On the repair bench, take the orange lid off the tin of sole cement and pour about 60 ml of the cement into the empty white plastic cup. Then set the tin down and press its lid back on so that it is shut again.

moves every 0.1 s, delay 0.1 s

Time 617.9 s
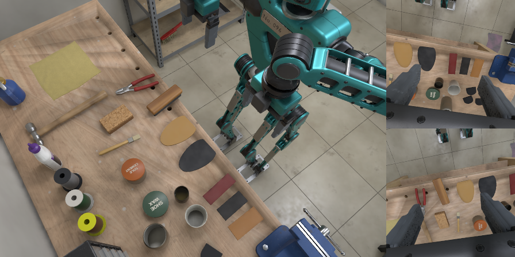C564 R505642390500600500558500419094e487601460 L542647327500600500558500419094e612606306

hold
L499500501
L497502503502500501500
L492504506504500502500
L487507509506500503500
L482510514508499505500
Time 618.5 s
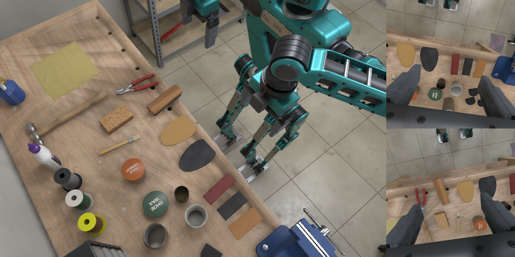C564 R505642390500600500558500419094e487601460 L540648328498600503558504419094e611606306

L477512518511498506500
L473512522514498507500
L469512526517497508500
L466512529519496509500e486512493
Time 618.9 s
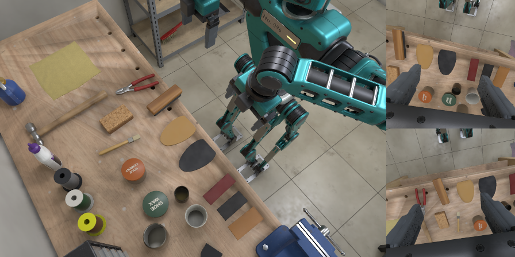C564 R505642390500600500558500419094e487601460 L531653336490598519559521422094e606610304

L463511532522494509500
L461508533524491509500
L458505532526489509500
L457503530528487509500
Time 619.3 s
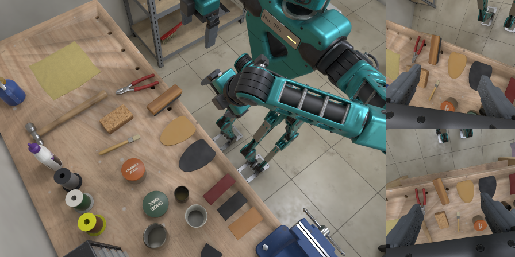C564 R505642390500600500558500419094e487601460 L515657350475585547561552440094e598616300

L456500526529485508500
L455499520530482507500
L454499512531479505500
L455500504531478503500
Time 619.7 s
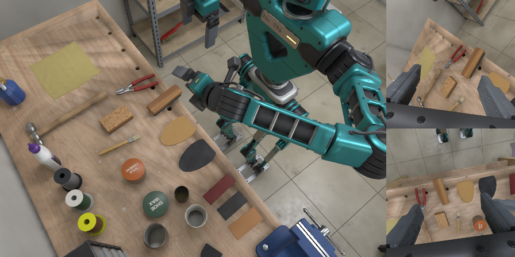C564 R505642390500600500558500419094e487601460 L495658362453555569563576483094e590628297

L456502495530476502500
L458507487530474500500
L462514478529473498500
L466521471528472497500
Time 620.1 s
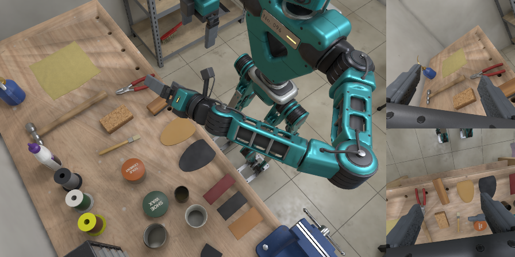C564 R505642390500600500558500419094e487601460 L476659360427521565557572540094e583643295

L472528467526471495500
L479535465524472493500e496533503
L485540464522473492500e498535504
L491545464520473491500e499533505
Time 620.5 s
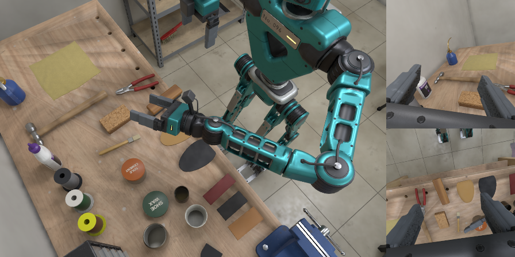C564 R505642390500600500558500419094e487601460 L463671347407508535535543583094e581658296

L498547466517475491500e500530506
L504546470515477491500e502527506
L507544474513479491500e502524506
L510542478511482491500e502521506
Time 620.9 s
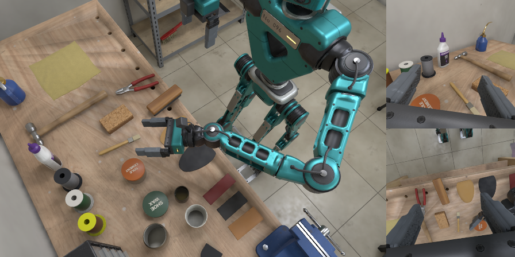C564 R505642390500600500558500419094e487601460 L462691332401516501503515599094e581672298

L511537482508484492500e503517505
L511531486507487493500e502514505
L510525490505490494500
L508517493503493496500
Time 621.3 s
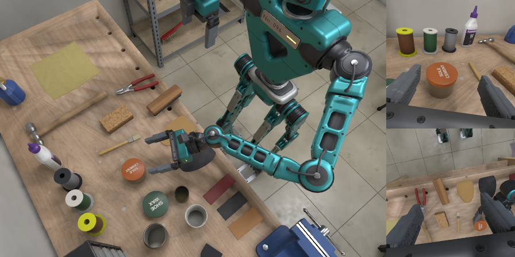C564 R505642390500600500558500419094e487601460 L466708324407530480480502598094e582680301

L505510497502496498500
hold
hold
hold
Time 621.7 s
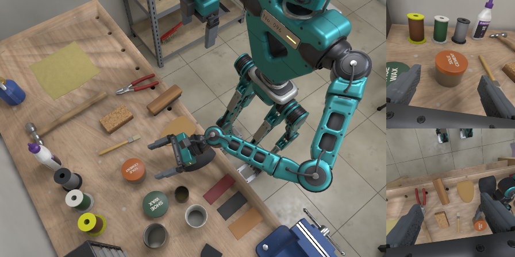C564 R505642390500600500558500419094e487601460 L469713322409534475473500596094e583682301

hold
R498501499501502500500 L497503499
R495503498501504500500 L493507498
R490505497501507499500 L488513497
R486507496501510498500 L484518497
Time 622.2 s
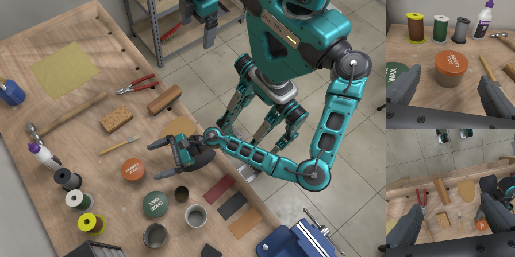C564 R504642389500600500556500417094e487601459 L467714321409534475473500596094e582683302

R482509494502512497500 L480520496
R480510493502514497500 L479521494
R480510493501515497500 L479518494
R481510493501514497500 L481512495
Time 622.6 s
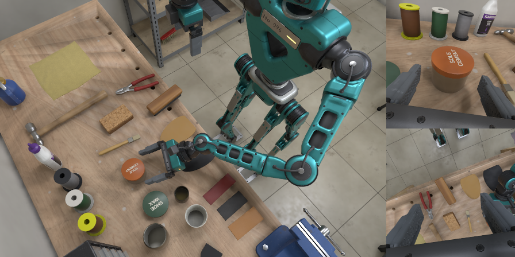C564 R496646387505600503540501408094e485603458 L459723319409534475473500596094e576687307

R482509493501513497500e497504496 L484507496
R485508494500511497500e498503497 L487504496
R490505496500508498500 L492502498
R493503498500505499500 L496501499500500500460
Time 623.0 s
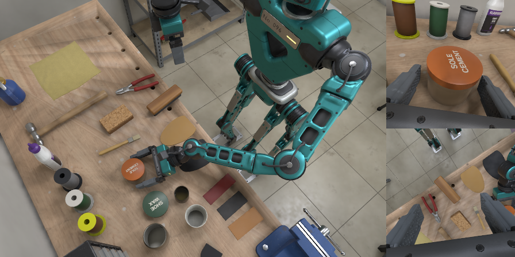C564 R488650384510599502521500402094e483606456 L452727317409534475473500596094e570688312

L497500500500500500460
L498500499500500500460
R500500500 L499500499500500500460
L500500500500500500460
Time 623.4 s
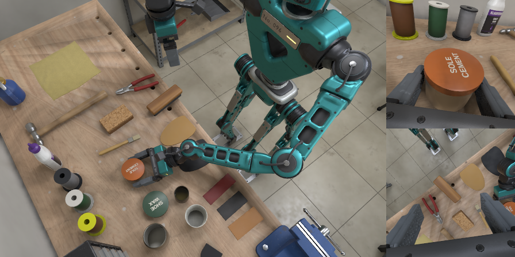C564 R487651383511599502516500401094e482606455 L450727317409534475473500596076e568688313

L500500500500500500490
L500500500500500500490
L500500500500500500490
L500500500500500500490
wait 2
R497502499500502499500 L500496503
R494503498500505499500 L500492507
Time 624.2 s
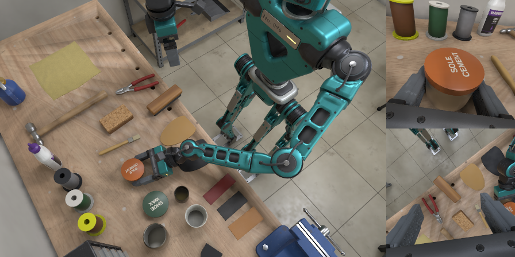C564 R487651383511599502517500401094e482606455 L450727317409534475473500596071e568688313

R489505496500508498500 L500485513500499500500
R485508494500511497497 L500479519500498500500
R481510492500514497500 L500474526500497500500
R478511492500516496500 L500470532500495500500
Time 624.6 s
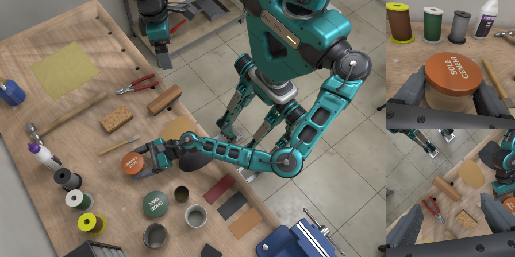C564 R481654381515599500502500400092e480609453 L450720324410534473471500596072e566685312

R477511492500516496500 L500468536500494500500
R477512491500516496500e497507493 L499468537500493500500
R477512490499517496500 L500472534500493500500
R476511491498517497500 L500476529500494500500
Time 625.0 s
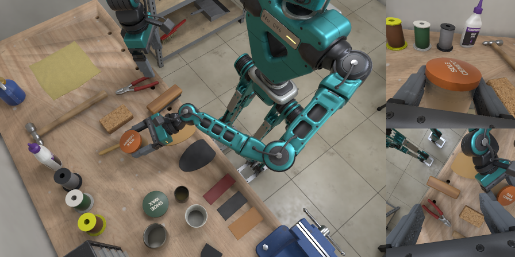C564 R472658378520598496480501402091e479612451 L450708337413535466463500593072e560683317

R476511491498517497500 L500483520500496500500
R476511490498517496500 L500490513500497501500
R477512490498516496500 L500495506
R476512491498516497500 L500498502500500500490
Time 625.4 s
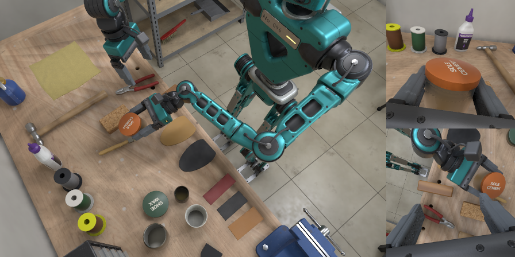C564 R461663374524596488455500411091e477617448 L450700347415534459457500590071e554681322

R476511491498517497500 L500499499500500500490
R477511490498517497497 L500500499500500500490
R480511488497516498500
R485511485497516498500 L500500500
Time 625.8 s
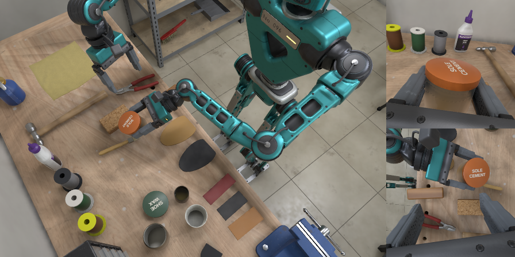C564 R451668370525594479434501425088e475622444 L450700347415534459457500590071e553681323

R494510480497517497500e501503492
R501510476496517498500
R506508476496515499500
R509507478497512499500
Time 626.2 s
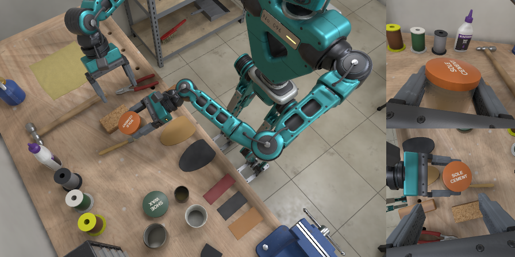C564 R447673361522592468417500444088e474624441 L450700347415535459457500590071e553681323

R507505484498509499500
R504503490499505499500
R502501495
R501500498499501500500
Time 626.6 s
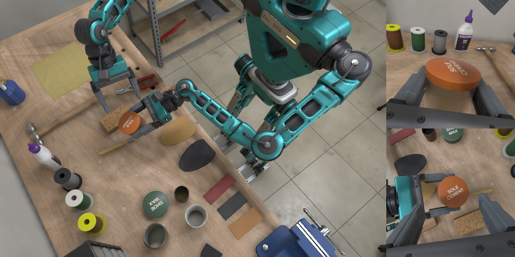C564 R450675354518591463410500456088e475624439 L450700347415534459457500590071e553681323

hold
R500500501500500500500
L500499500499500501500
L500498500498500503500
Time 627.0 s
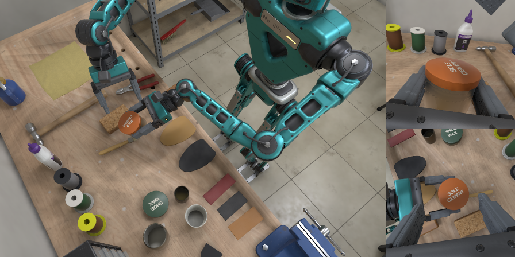C564 R450676353518591462410500457088e475624439 L450700347415534459457500590071e553681323

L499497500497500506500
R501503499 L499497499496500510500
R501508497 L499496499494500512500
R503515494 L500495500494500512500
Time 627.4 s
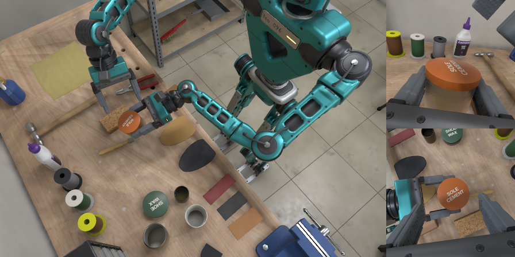C564 R450677353518591462410500457088e475625439 L450699347412522458457500590071e554684323

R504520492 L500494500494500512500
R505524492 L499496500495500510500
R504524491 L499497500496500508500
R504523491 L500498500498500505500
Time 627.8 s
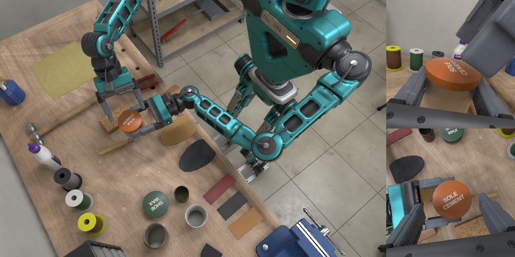C564 R452684350518591462410500457088e474628437 L450697347410506457457500590071e555686324

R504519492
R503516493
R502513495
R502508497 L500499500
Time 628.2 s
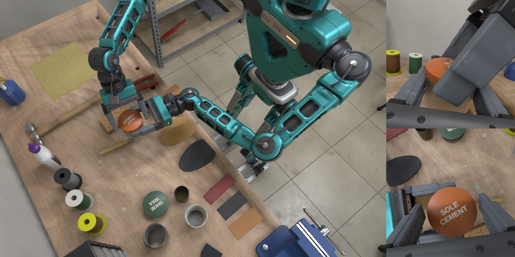C564 R453693346518591462410500457088e474632433 L450696347410501457457500590071e555686324

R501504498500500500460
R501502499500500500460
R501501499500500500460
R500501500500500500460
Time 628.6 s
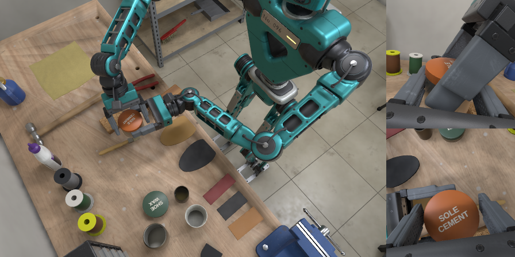C564 R454696345518591462410500457084e474634432 L450696347410501457457500590071e555686324

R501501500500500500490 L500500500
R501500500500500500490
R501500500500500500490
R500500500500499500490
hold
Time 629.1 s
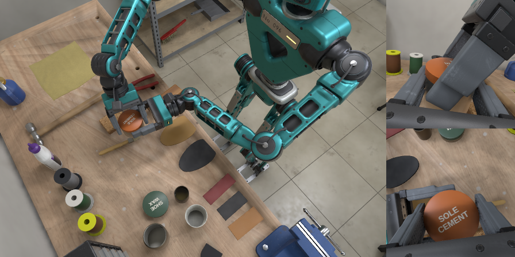C564 R454696345518591462410500457077e474634433 L450696347410501456456500590071e555686324

hold
hold
R501500500 L500500501500501500512
hold
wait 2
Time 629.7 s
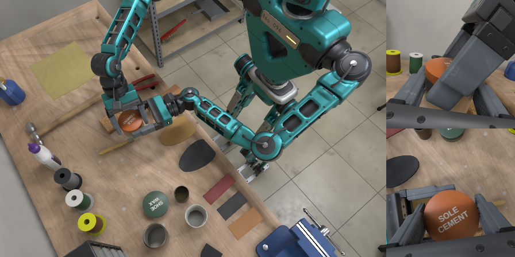C564 R454696345518591462410500457077e474634432 L450696347410501456456500590076e555686324

hold
hold
L500501499501500497500
L501502499503500493500
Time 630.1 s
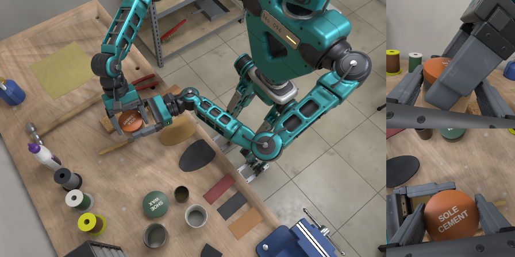C564 R454696345518591462410500456077e474634432 L450696347410502457457500590083e555686324

L501504500506500488500
L501506500507500485500
L501506501507500485500
L501505501507500487500
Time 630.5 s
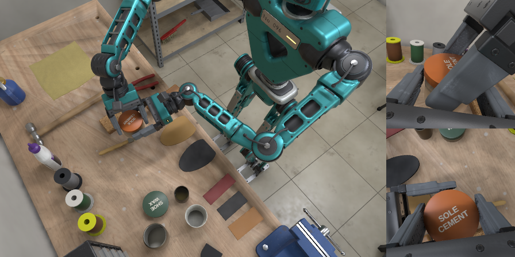C564 R454696345518591462410500456077e474634432 L450699347412522458457500590083e555684323

L501503501505500491500
L501501501502500496500
hold
hold
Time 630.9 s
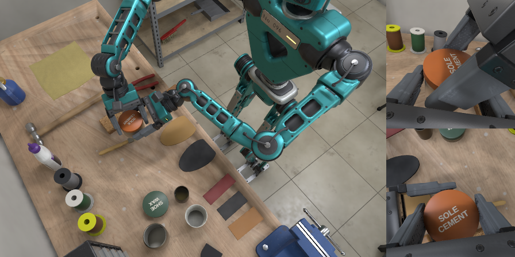C564 R454696345518591462410500456077e474634432 L450700348415534459457500590083e554682323

L500500500500500500460
L500500499500500500460
L500500499500500500460
L500500499500500500460
L500500501500500500460
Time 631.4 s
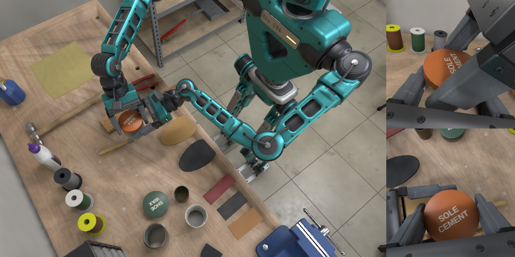C564 R454696345518591462410500456077e474634432 L450700347415534459457500590071e554681323

L500500500500500500490
L499500500500500500490
L499500500500500500490
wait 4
R501497500 L500502500
R501495500 L500504500
R501492500 L500506500
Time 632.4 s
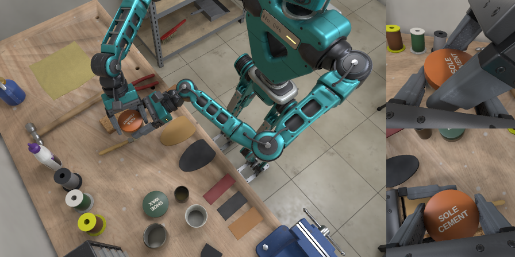C564 R454696345518591462410500456077e474634432 L450700347415534460457500590070e554681323

R501489500 L500509500
R500491500e503492499 L500506501
R499490500 L500506500
R500490500 L500506500
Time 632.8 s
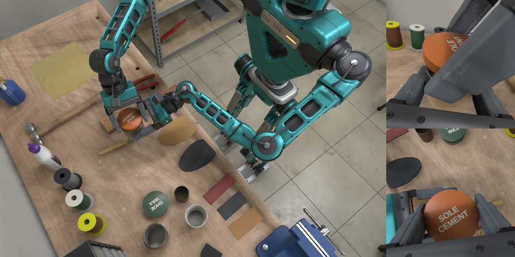C564 R454692345518591462410500456077e474632432 L450703348415534460457500590070e554683323

R500492500 L500506500
R500494500 L500504500
R500495500 L500503500
hold
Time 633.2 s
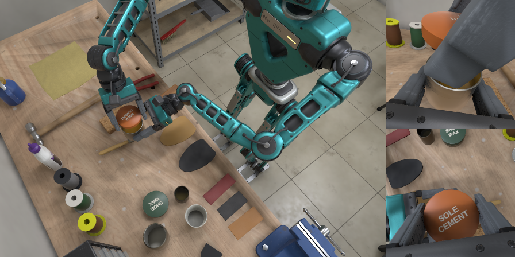C564 R454689345518591462410500456077e475630432 L450705347415534459457500590070e554684324

hold
hold
L504499498
L508499495
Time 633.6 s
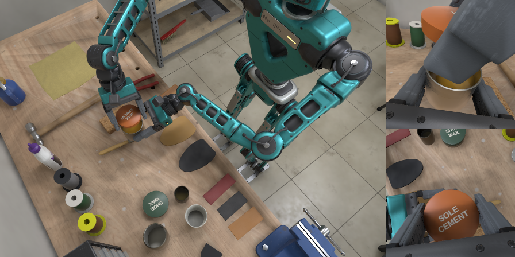C564 R454688345518591462410500456077e475630432 L450706347415534460457500590070e554684324

L513500491500499500500
L518500488
L525501483500499500500
L530501480500498500500
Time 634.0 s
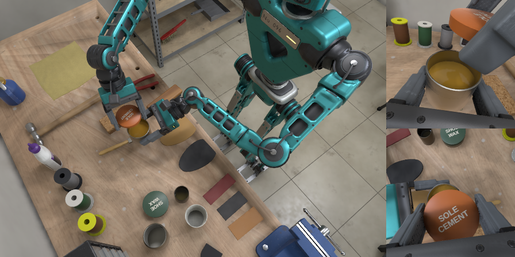C564 R454688345518591462410500456077e475630432 L457706343416534459456500590070e559685319

L535501476
L537501475500498500500
L539502473
L539502473499498500500
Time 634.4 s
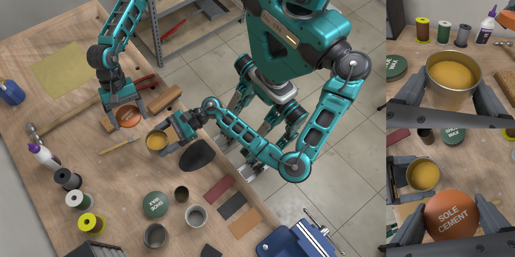C564 R454688345518591462410500456077e475630432 L473706333417534457454500589070e572685309

L539502474
L539502474500498500500
L539502473
L538502474500498500500e543487486
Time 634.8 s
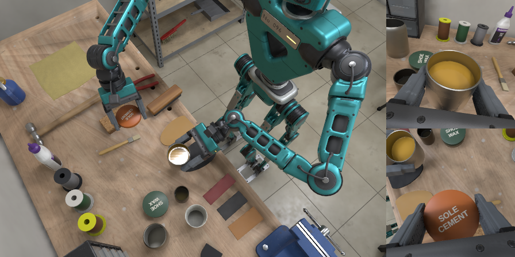C564 R454688345518591462410500456077e475630432 L490707321418534455452500588070e590684300

L536501476
L532501478500498500500
L526502482
L520501486
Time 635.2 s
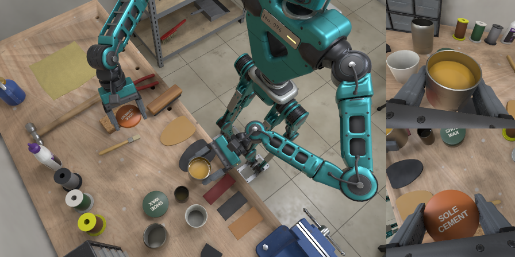C564 R454688345518591462410500456077e475630432 L507708310419534453450500586070e611677295

L515500490
L509500494
L504500497
hold
